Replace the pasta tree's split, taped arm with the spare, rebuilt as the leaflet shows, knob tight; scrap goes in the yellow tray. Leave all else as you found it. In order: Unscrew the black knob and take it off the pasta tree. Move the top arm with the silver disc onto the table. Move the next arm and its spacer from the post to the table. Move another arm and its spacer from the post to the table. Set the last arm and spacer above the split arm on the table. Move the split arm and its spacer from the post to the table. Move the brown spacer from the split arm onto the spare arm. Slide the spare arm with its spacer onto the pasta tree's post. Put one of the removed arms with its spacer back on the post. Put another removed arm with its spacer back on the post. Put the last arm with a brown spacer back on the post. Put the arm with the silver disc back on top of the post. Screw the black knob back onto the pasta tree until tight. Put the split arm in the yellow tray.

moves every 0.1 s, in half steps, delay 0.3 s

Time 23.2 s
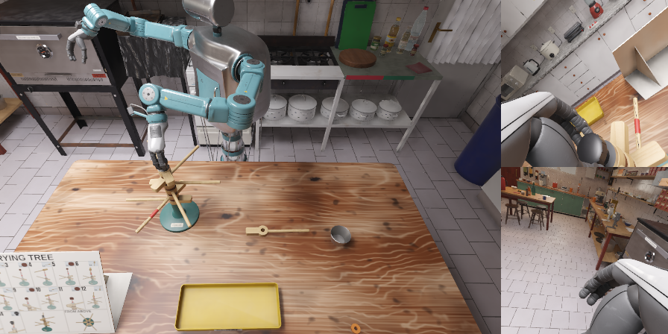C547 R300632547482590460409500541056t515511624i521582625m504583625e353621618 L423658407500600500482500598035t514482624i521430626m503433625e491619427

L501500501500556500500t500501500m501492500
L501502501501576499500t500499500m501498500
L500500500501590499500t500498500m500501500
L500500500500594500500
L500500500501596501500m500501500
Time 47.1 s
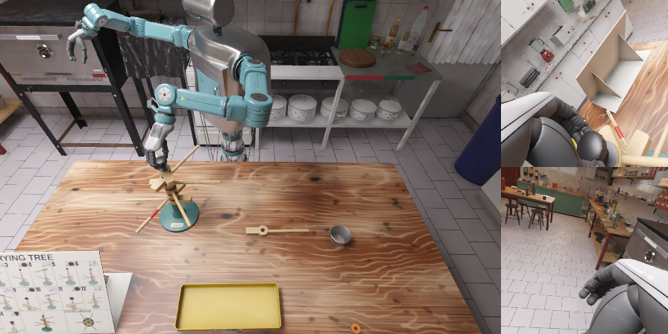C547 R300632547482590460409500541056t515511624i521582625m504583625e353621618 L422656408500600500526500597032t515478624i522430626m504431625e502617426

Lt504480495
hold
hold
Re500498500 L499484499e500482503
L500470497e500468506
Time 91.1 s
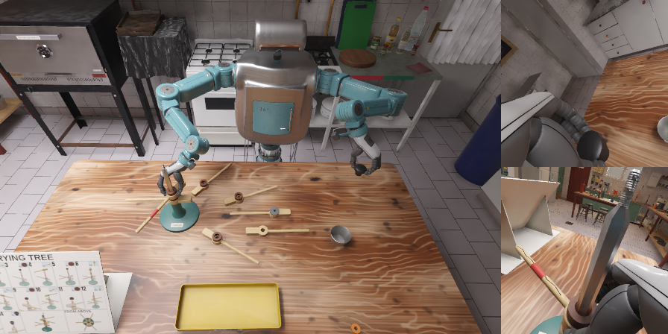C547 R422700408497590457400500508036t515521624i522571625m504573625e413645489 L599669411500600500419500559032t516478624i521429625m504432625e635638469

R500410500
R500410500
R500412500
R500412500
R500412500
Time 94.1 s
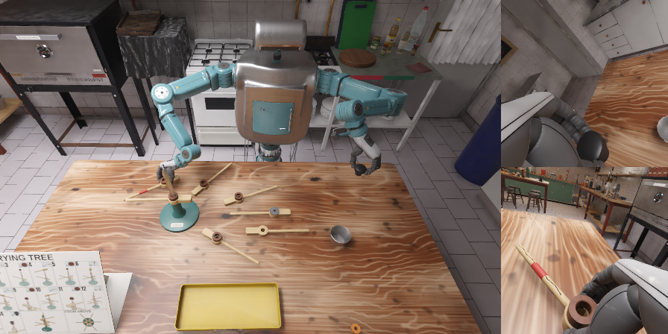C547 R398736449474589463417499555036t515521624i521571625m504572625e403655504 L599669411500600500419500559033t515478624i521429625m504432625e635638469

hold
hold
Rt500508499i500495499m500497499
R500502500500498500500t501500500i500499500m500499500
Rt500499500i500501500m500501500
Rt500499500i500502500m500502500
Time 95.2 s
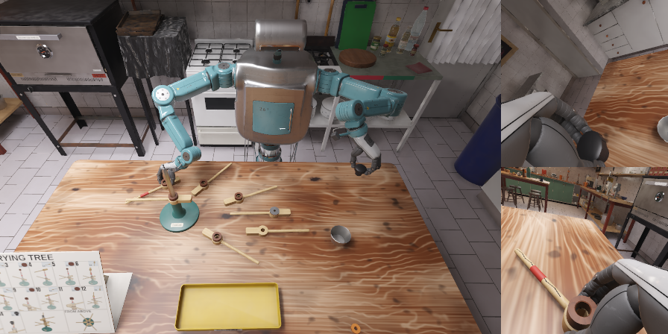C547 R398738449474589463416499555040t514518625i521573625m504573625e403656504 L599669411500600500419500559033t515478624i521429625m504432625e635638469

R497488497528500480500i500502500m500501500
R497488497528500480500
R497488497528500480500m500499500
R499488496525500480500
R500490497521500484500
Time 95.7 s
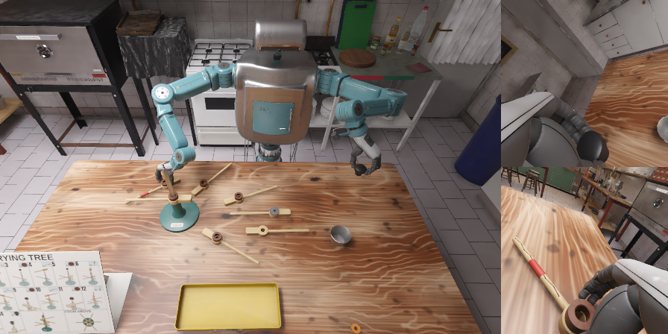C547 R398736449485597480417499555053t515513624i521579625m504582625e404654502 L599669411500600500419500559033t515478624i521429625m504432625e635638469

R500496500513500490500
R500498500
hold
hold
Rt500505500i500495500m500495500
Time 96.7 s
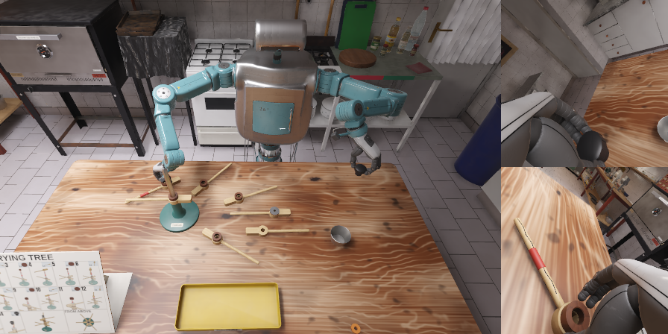C547 R398733449501600500417501555044t515517624i521576625m504577625e406653499 L599669411500600500419500559033t515478624i521429625m504432625e635638469

Rt500504500i500496500m500495500
Rt500504500i500496500m500495500
Rt500499500i500501500m500495500
Rt500499500m500495500
Rt500504500i500498500m501500500
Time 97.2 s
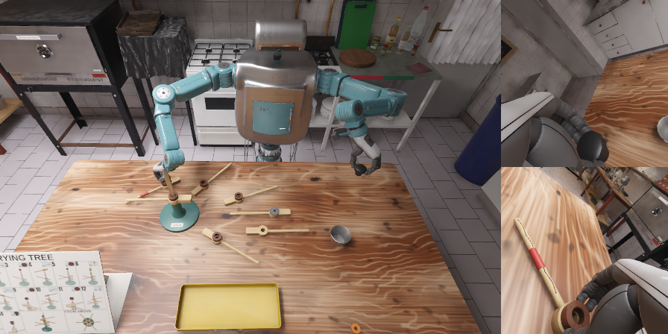C547 R398733449501600500417501555034t515521625i521571625m504569625e406653499 L599669411500600500419500559033t515478624i521429625m504432625e635638469

Rt500510498i500494499m500500499
hold
Rt500507498i500496499
R500498500t501507499i500495499m500497499
R500490500t501508499
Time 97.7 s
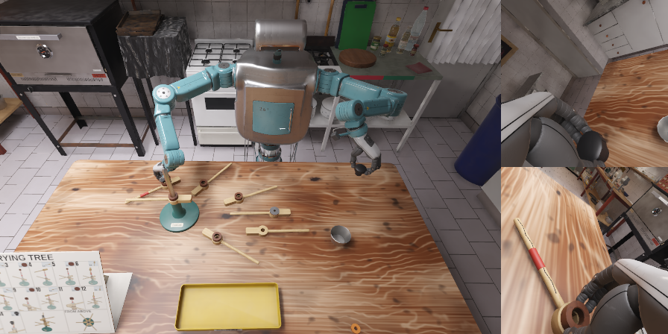C547 R398733449501600500417501555032t515522625i521570625m504568625e406653499 L599669411500600500419500559033t515478624i521429625m504432625e635638469

R506474497501498501500
R517454494501492501500i499494499
R537452492500482500500m501496499
R558468487500472500500t501509498
R574484483500464500500
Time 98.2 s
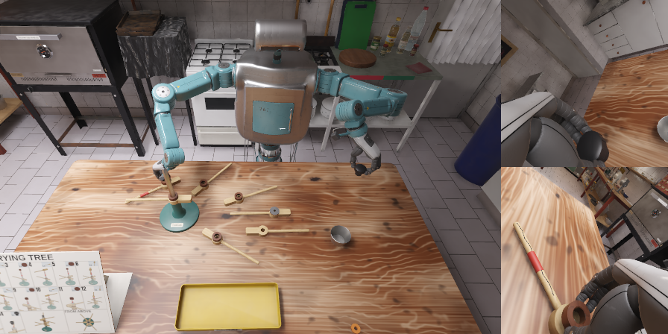C547 R399729449500600501416500554031t515523624i522570625m504568625e406652499 L599669411500600500419500559033t515478624i521429625m504432625e635638469

R579492480500462500500t501510498i500493499
R578494482500462500500t501511498m500496499
R578494482500462500500i499493498e521490473
R578494482500462500500i499493498e524488470
R578494482501464499500
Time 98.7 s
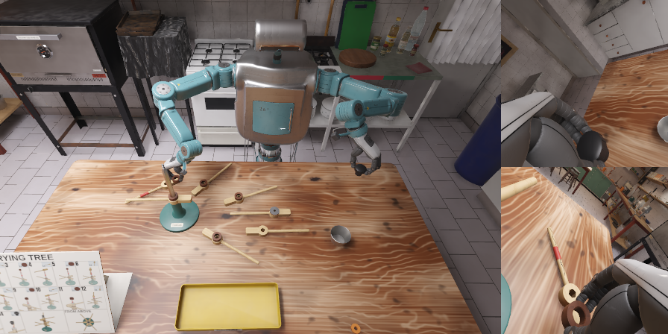C547 R416723445500600500404500528030t516523624i521569626m504568625e407648497 L599669411500600500419500559033t515478624i521429625m504432625e635638469

R578494482501464499500
R578492482499462499500
R578494482499462499500
R578494482500462500500
R578494482501462499500
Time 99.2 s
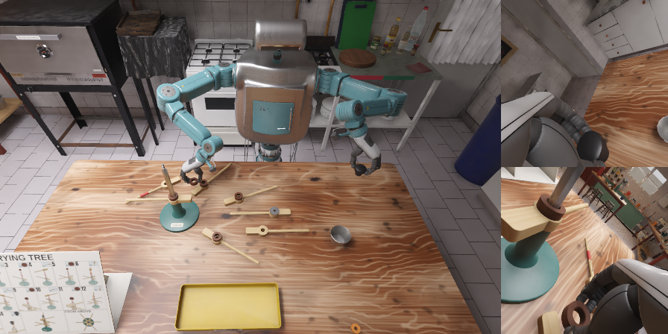C547 R437721440500600500400500493030t516523624i521569625m504568625e414646489 L599669411500600500419500559033t515478624i521429625m504432625e635637469

R576494480501464499500
R572494479499464499500 Lt503480495
R571496475499464499500
R568498472500462500500
R565500469500462500500
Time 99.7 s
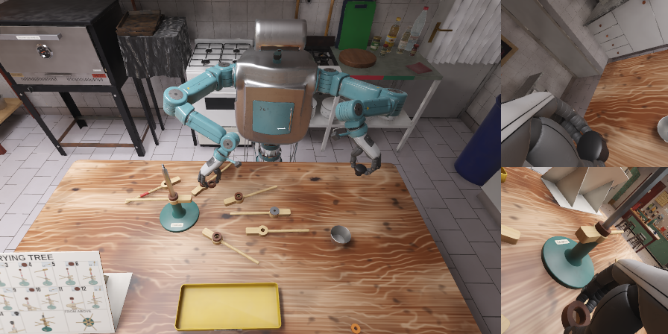C547 R458719435500600501409500459030t516523624i521569625m504568625e422646481 L599669411500600500419500559033t515478624i521429625m504432625e635637469

R562500466499462499500
R559500460499464499500
R557502458500464500500
R554504455500462500500
R551506452499462499500
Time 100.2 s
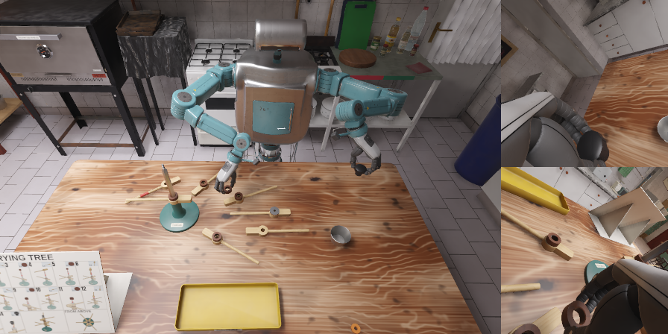C547 R476719427500600500429500430030t516523624i521569625m504568625e432645475 L599669411500600500419500559033t516478624i521429625m504432625e635637469

R548508449499462499500
R545510446499462499500
R541512442499462499500
R538512439499464499500
R534512435499464499500
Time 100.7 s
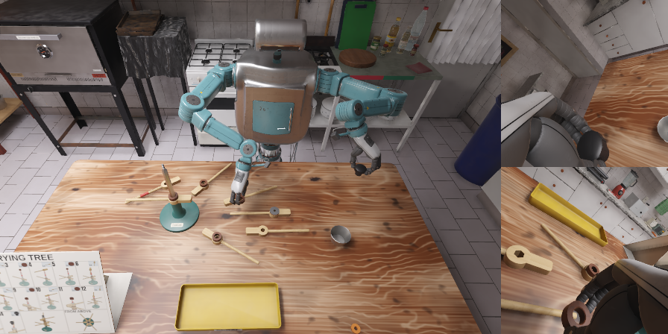C547 R490721414500600501457500410030t516523624i521569625m504568625e440646470 L599669411500600500419500559033t516478624i521429625m504432625e635637469

R533514434499462499500 Lt501480495i499515496
R530516431499462499500
R527516434499466499500
R523514441499470499500
R516510459499480499500
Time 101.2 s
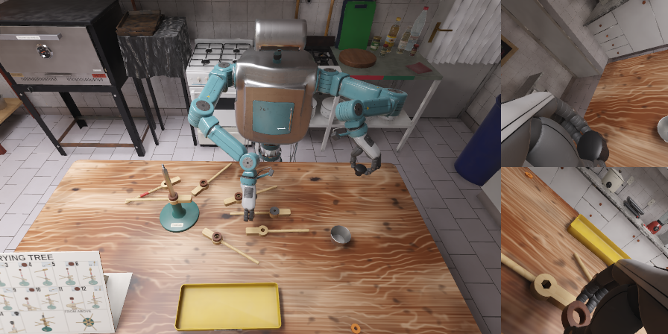C547 R500724397500600501491501400030t516523624i521569625m504568625e450650468 L599669411500600500419500559033t516478624i521429625m504432625e635637469

hold
hold
R499500499
hold
hold
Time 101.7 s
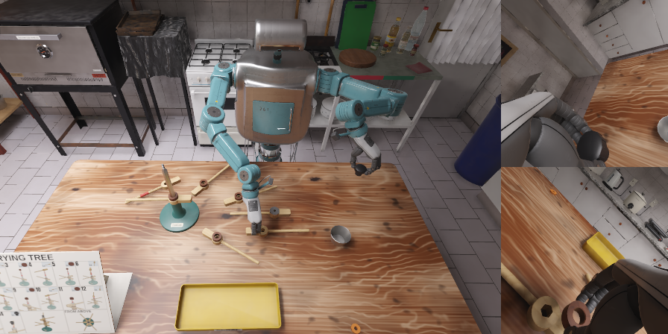C547 R504727386500600501509501400030t516523624i521569625m504568625e460656466 L599669411500600500419500559033t516478624i521429625m504432625e635637469

R517510503
R533520507
R540524509
R534522506
R520518503
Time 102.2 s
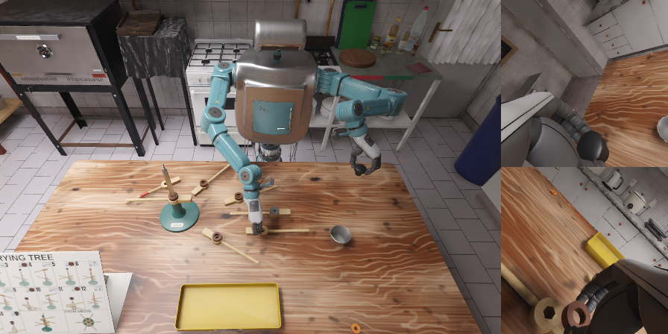C547 R507728386501600500509500400030t516523624i521569625m504568625e461657466 L599669411500600500419500559033t516478624i521429625m504432625e635637469

R507516501
R501510501
R500504500
R500500500500498500500
hold
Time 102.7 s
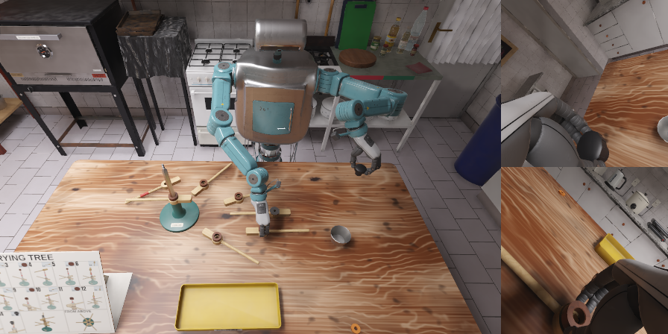C547 R513733387500600500509500400030t516523624i521569625m504568625e468660466 L599669411500600500419500559033t516478624i521429625m504432625e635637469

hold
Rt500509498i500495499m500497499
Rt500503500i500498500m500499500
Rt500499500i500501500m500501500
Rt500499500i500501500m500501500
Rt500498500i500502500m500502500
Rt500498500i500503500m500503500
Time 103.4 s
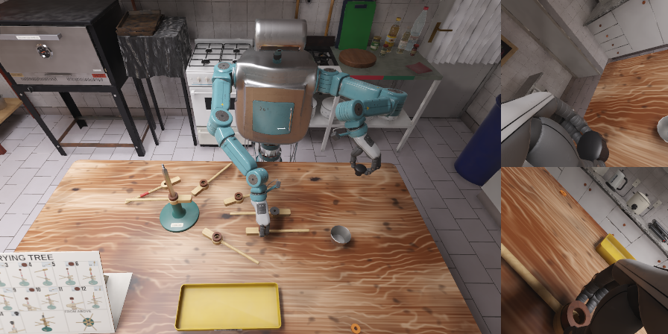C547 R513733387500600500510500400031t516523624i521569625m504568625e468661466 L599669411500600500419500559033t516478624i521429625m504432625e635637469

Rt500494500i500506500m500507500
Rt500490500i500511500m500512500
R497504500501500490500t500492500i500509500
R494508497503500477500
R493512499503500469500 Lt500480495
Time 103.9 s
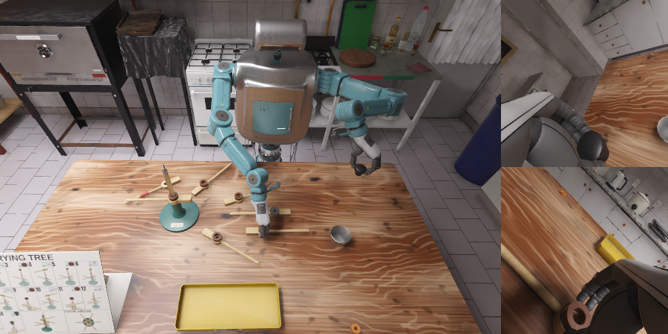C547 R513733387500600500510500400041t515518625i521575626m504573625e468661466 L599669411500600500419500559033t516478624i521429625m504432625e635637469

R493514499503500466500m500501500
R493512499503500466500
R492512497503500466500
R493512499503500469500
R493512499503500475500
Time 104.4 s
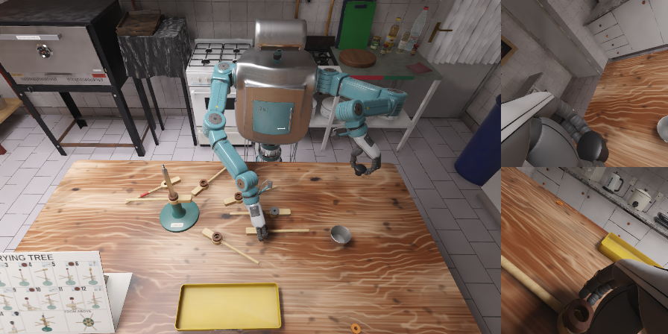C547 R512736387524597503510500401055t515511625i521582626m504582625e461665468 L599669411500600500419500559033t515478624i521429625m504431625e635637469

R497506500501500484500
hold
R500502500
hold
hold
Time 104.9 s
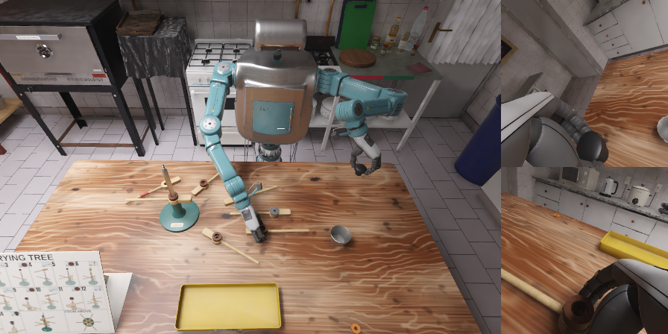C547 R511738387544590505510500401056t515511625i521582626m504582625e457672470 L599669411500600500419500559033t514478624i521429625m504431625e635637469

Rt500503500i500497500m500498500
Rt500505500i500495500m500495500 Lt503480495
Rt500505500
Rt500504500i500495500m500495500
Rt500504500i500495500m500495500
Rt500504500i500495500m500495500
Rt500504500i500494500m500495500
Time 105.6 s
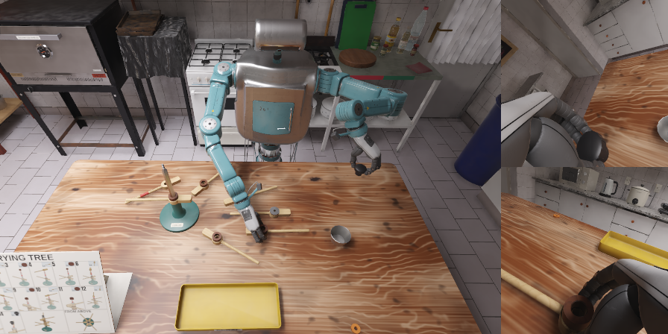C547 R511738387544590504510500401047t515515625i521578626m504578625e457672470 L599669411500600500419500559033t515478624i521429625m504431625e635637469

Rt500499500i500494500m500495500
Rt500499500i500499500
Rm500496500
Rm500496500
Rm500496500
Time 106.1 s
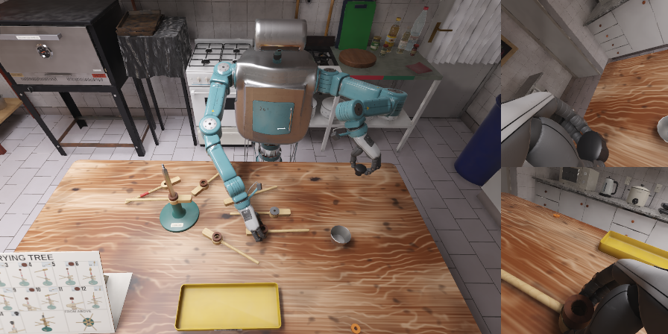C547 R511738387544590505510500401040t515517625i522572626m504572625e457672470 L599669411500600500419500559033t515478624i521429625m504431625e635637469

Rt500507499i499495499m500499500
Rt501514498i499491498m500498499
Rt501519496i499488497m500497498
R500494500t501515497i500491498m500497499
R500484500t500511498i500493498
R497456500500504500500
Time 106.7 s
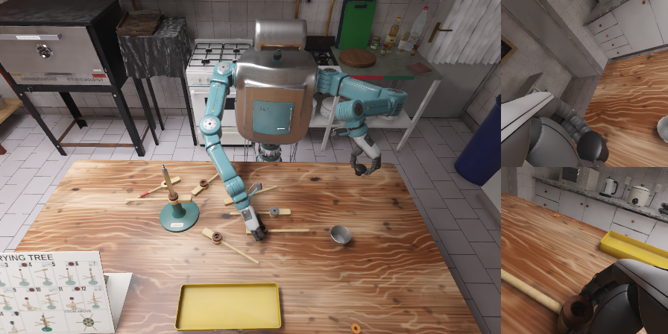C547 R512738387544590505510500401038t515518625i521571625m504570625e457672470 L599669411500600500419500559033t515478624i521429625m504431625e635637469

R494432503500510500500
R487414504500520500500i500492499
R482410507500530500500t501513498i500491499
R479410507500536500500t501514498i499490498m500496499
R479412510501538499500t502516497i499489497m500495498
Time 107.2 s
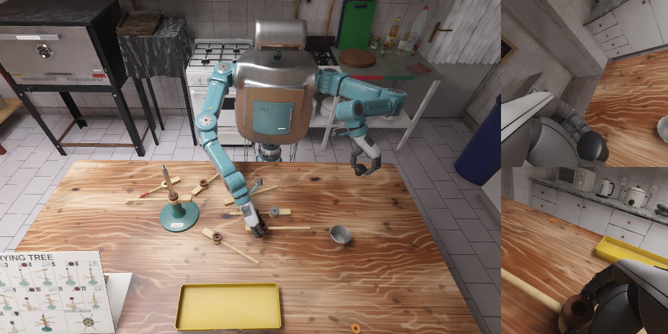C547 R511729387544590503507500400037t515519624i521571625m504570625e452666469 L599669411500600500419500559033t515478624i521429625m504431625e635637469

R479412510501538499500
R479412507501538499500
R479412507500538500500m500496499
R479414507500538500500
R479414507501538499500
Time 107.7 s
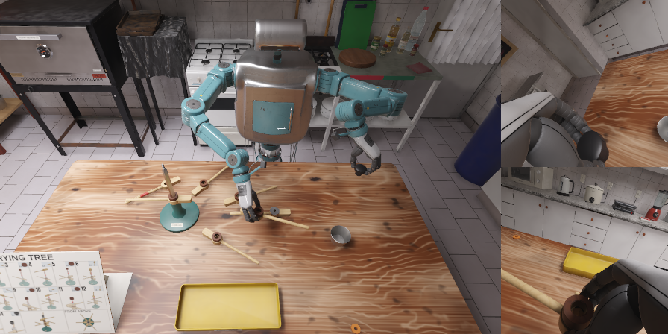C547 R505705389542590489475500403036t515519624i521570625m504569624e441649470 L599669411500600500419500559033t515478624i521429625m504431625e635637469

R480416508501538499500e507448504
R477422508500538500500e513446504
R473426510500538500500
R467430510500538500500
R465436510500536500500
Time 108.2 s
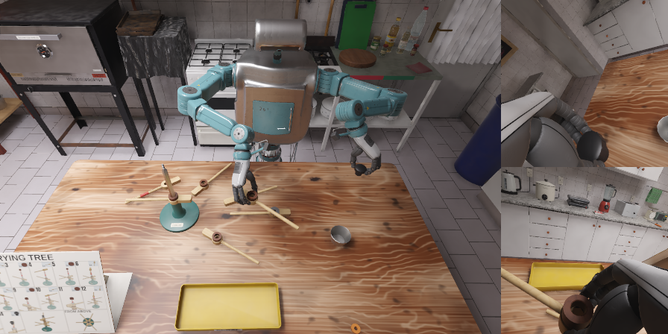C547 R499682390536589474443499418036t515519624i521571625m504569625e440636471 L599669411500600500419500559033t515478624i521429625m504431625e635637469

R460442511500536500500
R458448514500538500500
R452454514500538500500
R446460514501538501500
R439466516501538501500t500514497i500491498m500497499
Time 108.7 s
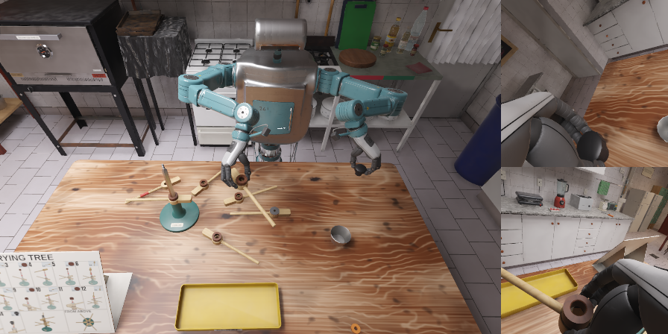C547 R489664392525589462418499443036t515519624i521571625m504569625e443625473 L599669411500600500419500559033t515478624i521429625m504431625e635637470

R436472516500538500500t500512498i500492498
R432480517500536500500t500511499i500493499
R428486518500536500500
R422494518500538500500
R418498520500538500500e483482517
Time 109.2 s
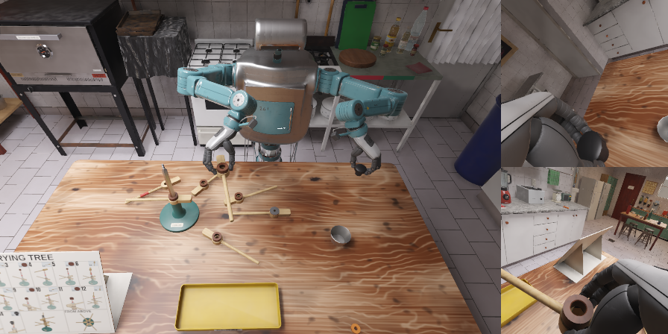C547 R472653397509589455402499478036t515519624i521571625m504570625e442619476 L599669411500600500419500559033t515478624i521429625m504431625e635637470

R417500521500538500500e487468521
R417498521500538500500t501512497i500492498e489472520
R417498521500538500500t501514497i499491498e490480516
R414502521500536500500t501512497i499492498
R417504518500530500500t501512498
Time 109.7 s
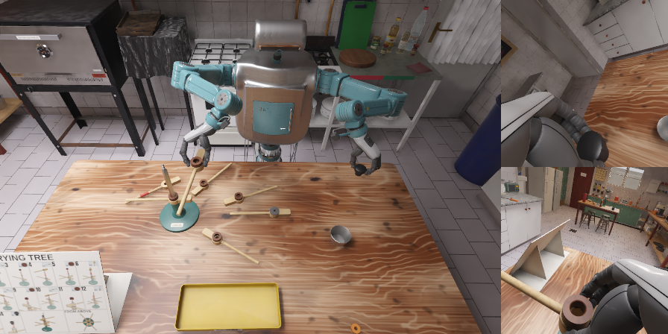C547 R452652401495589455400500509037t515518625i521571625m504570625e438616479 L599669411500600500419500559033t515478624i521429625m504431625e635638469

R422510518500522500500t501511498
R435514517501514501500m500497500
R450516513
R472510506
hold
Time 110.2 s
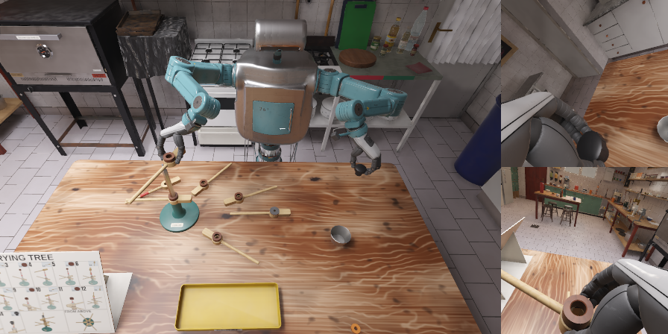C547 R429653407483589457408500538037t515518624i521571625m504570625e432615483 L599669411500600500419500559033t515478624i521429625m504431625e635637469

hold
hold
hold
R500502503
R499506504
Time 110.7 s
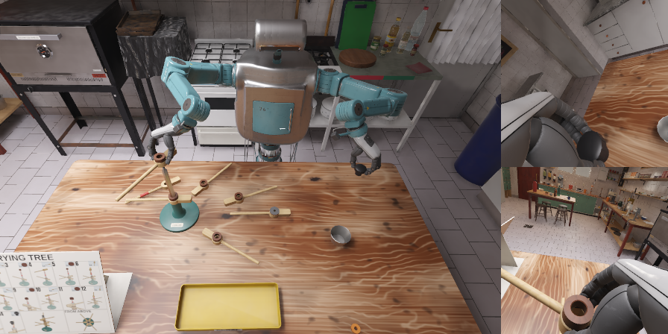C547 R422655408481589459408499540037t515518624i521571625m504570625e428616485 L599669411500600500419500559033t515478624i521429625m504431625e635637469

R499516504
R499526501
R500532500
R500534500
R500534500
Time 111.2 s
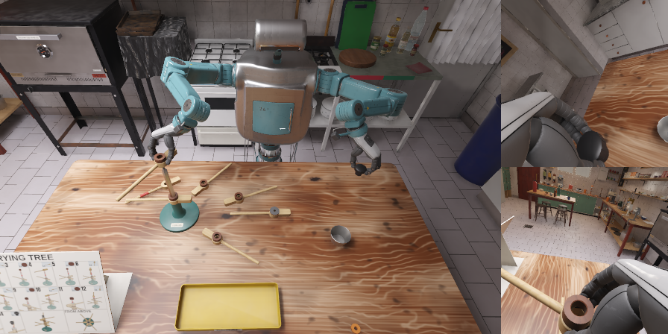C547 R422657409481589458408499540037t515518624i521571625m504570625e427616485 L599669411500600500419500559033t515478624i521429625m504431625e635637469

R500538500
R500552500
R500568500
R499578501
R500582500
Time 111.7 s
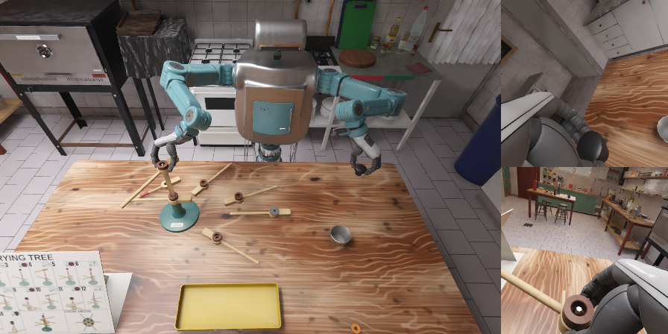C547 R422666409481589458408499540037t515518624i521571625m504570625e426620484 L599669411500600500419500559033t515478624i521429625m504431625e635637469

R500584500
R501582501
R501576501
R500566500
R500544500t501513498m500496498e506518492
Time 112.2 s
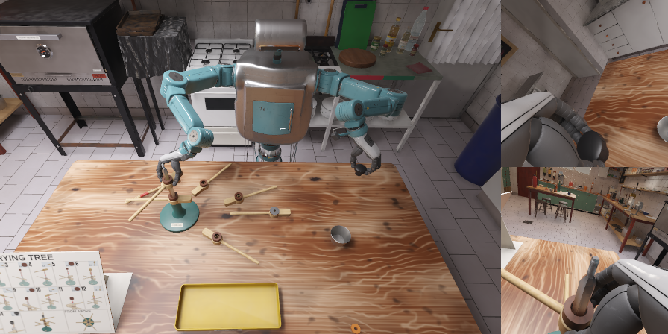C547 R422687409481589459408499540037t515518624i521571625m504569625e424630482 L599669411500600500419500559033t515478624i521429625m504431625e635637469

R501524501499500499500t501511499m500497499e503504497
Rt501512498
R499502501
hold
R500500500i500493499
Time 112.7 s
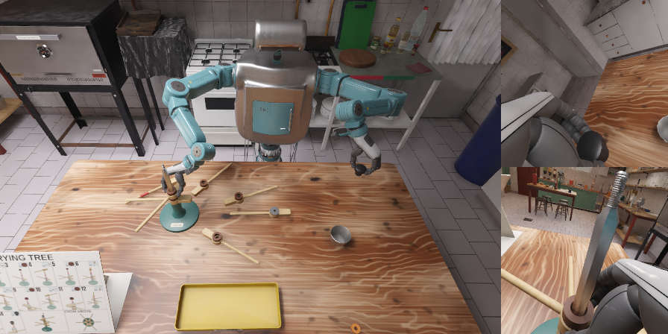C547 R422701409481589458408500540037t515518624i521571625m504569625e425636480 L599669411500600500419500559033t515478624i521429625m504431625e635637469

Rt500509499i500495499m500498499
Rt500503500i500498500m500499500
R500500500500498500500t500499500i499500500m500501500
Rt500499500i500501500
Rt500498500i500502500m500502500
Rt500498500i500503500m500503500
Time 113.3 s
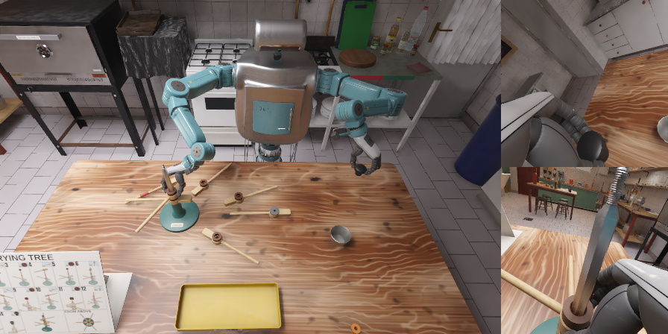C547 R422702409482589458408500540038t515517624i521571625m504570625e425636480 L599669411500600500419500559033t515478624i521429625m504431625e635637469

R501498504t500495500i500507500m500508500
R510482521t500494500i500509500m500510500
R521464538t500496500m500509500
R545454542500492500500t500499500
R569454535500482500500
R588464520501472501500
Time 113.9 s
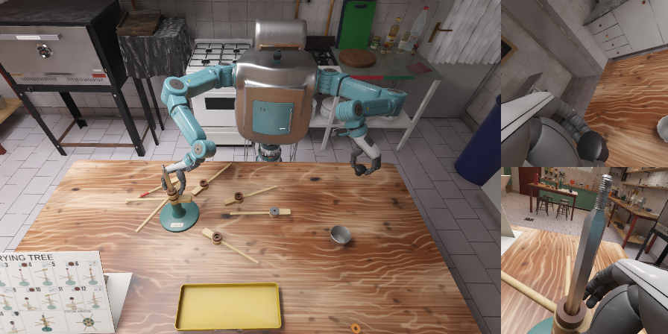C547 R424699412482589458408500539053t515512624i521580626m504579625e424635481 L599669411500600500419500559033t515478624i521429625m504431625e635637469

R596476503503464500500
R593486494503462500500
R583492490501464499500
R568506483501462499500
R552520476500462500500 Lt503480495m500504499
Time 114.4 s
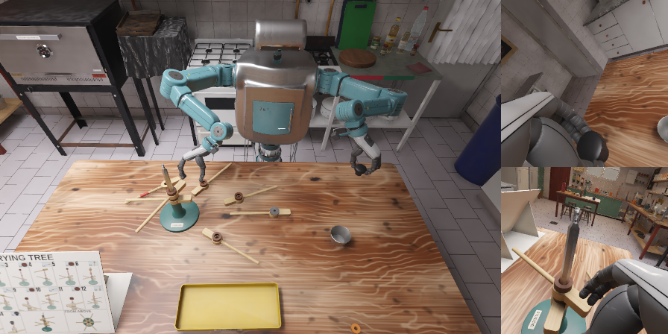C547 R445690418492589455402499517056t515511624i521582626m504582625e424628483 L599669411500600500419500559033t515478624i521429625m504431625e635637469

R537534469500462500500
R523544463501462499500
R510554459501462499500
R499562456500462500500e489530500
R489568452500462500500e489534500
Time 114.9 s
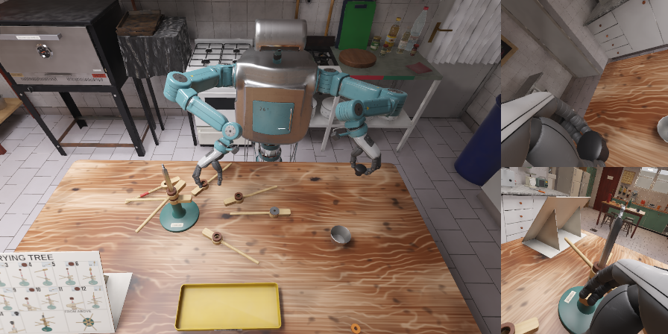C547 R460694412507590456402499483056t515511624i521582626m504582625e428628479 L599669411500600500419500559033t516478624i521429625m504431625e635637469

R483574449500462500500e489542500
R476580445499462499500e493544499
R473580445499464499500e499548496
R476570453500470500500
R479554465500476500500
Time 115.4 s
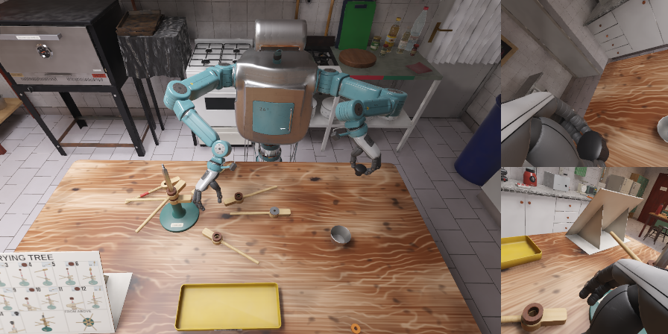C547 R460712399522590463414500449056t515511624i521582626m504582625e427637478 L599669411500600500419500559033t516478624i521429625m504431625e635638469

R487528479
hold
hold
hold
R499500501500500500500
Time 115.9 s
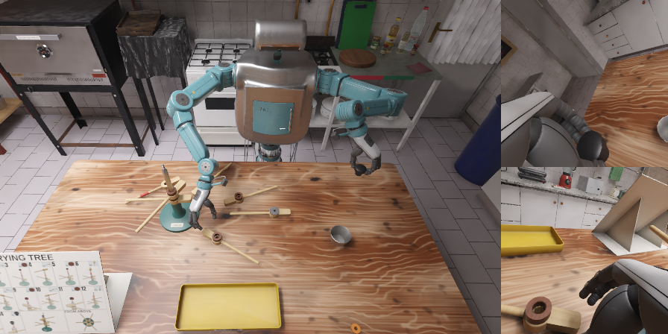C547 R456726390529590468426500432056t515511624i521582626m504582625e428647477 L599669411500600500419500559033t516478624i521429625m504431625e635637469

hold
R504508493500498500500
R516520482
R525530472500496500500
R533536465500494500500
R531538466
